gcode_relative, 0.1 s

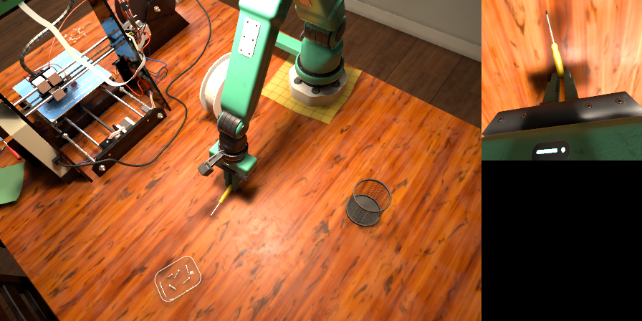R 425 18 15, 21 1 -98, 12 -99 2, 11. Camera 665 342 804, -34 -38 -86, -64 76 -9

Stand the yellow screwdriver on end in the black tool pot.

G91 G1 X1.2 Y6.2 Z14.6 A-0.1 B1.0 C0.8 S0.0
